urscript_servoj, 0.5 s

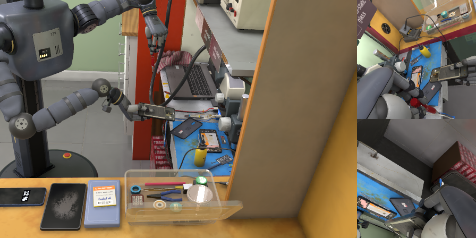R joints 47 10 -64 101 -153 61 36, 554 148 879, 72 69 -1, -10 10 -99, 2, tips 15 36 125, 22 53 125, 3 53 125, -11 50 120, -27 49 109. L joints 144 73 -117 126 95 -72 37, 441 270 1078, 0 0 -100, -96 26 0, 0, tips 15 -40 124, 25 -55 127, 6 -49 124, -10 -43 57, -22 -41 52. Torso joints 612. Camera 1371 -853 1711, -47 69 -55, 78 61 10
servoj([0.8177, 0.1804, -1.1208, 1.7705, -2.6690, 1.0642, 0.6282]) # right
rq_move(251) # right
set_thumb([0.015, 0.036, 0.125]) # right
set_index([0.022, 0.053, 0.125]) # right
set_middle([0.003, 0.053, 0.125]) # right
set_ring([-0.011, 0.050, 0.120]) # right
set_little([-0.027, 0.049, 0.109]) # right
servoj([2.5155, 1.2810, -2.0361, 2.1920, 1.6536, -1.2641, 0.6534]) # left
rq_move(255) # left
set_thumb([0.015, -0.040, 0.124]) # left
set_index([0.025, -0.055, 0.127]) # left
set_middle([0.006, -0.049, 0.124]) # left
set_ring([-0.010, -0.043, 0.057]) # left
set_little([-0.022, -0.041, 0.052]) # left
set_torso([0.612])

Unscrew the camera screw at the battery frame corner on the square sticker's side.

servoj([0.9658, -0.0428, -1.1435, 1.3012, -2.4479, 0.9326, 0.8280]) # right
rq_move(255) # right
set_thumb([0.017, 0.065, 0.112]) # right
set_index([0.019, 0.033, 0.115]) # right
set_middle([0.004, 0.048, 0.123]) # right
set_ring([-0.011, 0.045, 0.118]) # right
servoj([2.5169, 1.2796, -2.0348, 2.1914, 1.6556, -1.2650, 0.6547]) # left
set_thumb([0.016, -0.048, 0.122]) # left
set_index([0.022, -0.046, 0.124]) # left
set_ring([-0.011, -0.043, 0.056]) # left
set_little([-0.021, -0.041, 0.052]) # left
